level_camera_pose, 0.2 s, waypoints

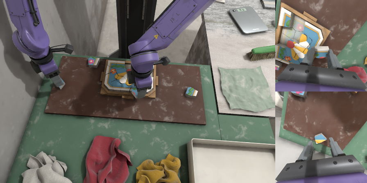R -288 631 395, 0 100 1, 54 0 -84, 54. L 36 625 347, 0 100 0, 25 0 -97, 44. Camera 704, 4 88 47, 100 -5 0
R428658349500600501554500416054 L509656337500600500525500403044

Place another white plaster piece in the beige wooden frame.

L504656357500600500575500434035
